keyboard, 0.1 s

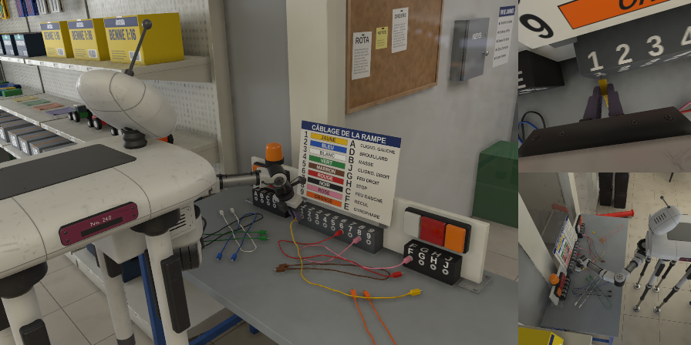R 100 752 1499, 32 90 30, 67 1 -74, 12. Base. Camera 800, -2 35 94, 100 6 0

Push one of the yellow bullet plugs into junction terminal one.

> d2 w2 x12
